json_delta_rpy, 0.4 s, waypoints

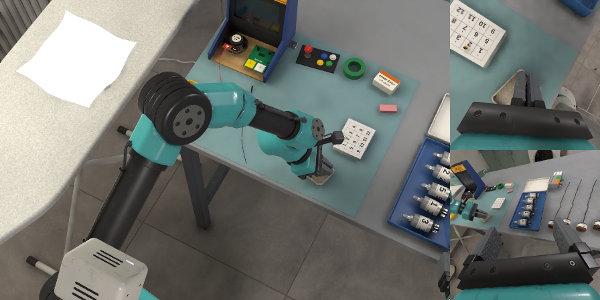R 546 -393 1034, 81 47 -34, 46 -88 -11, 94. L 646 -2 853, 30 -54 -79, -88 -48 0, 5. Camera -38 -287 2350, 35 31 -89, 59 -80 -5

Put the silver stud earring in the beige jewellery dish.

{"right": {"position": {"x": 0.0, "y": 0.1, "z": 0.0}}, "left": {"position": {"x": 0.6, "y": -0.9, "z": -2.9}, "rotation": {"roll": -0.7, "pitch": -0.5, "yaw": 0.1}, "grip": 0.06}}
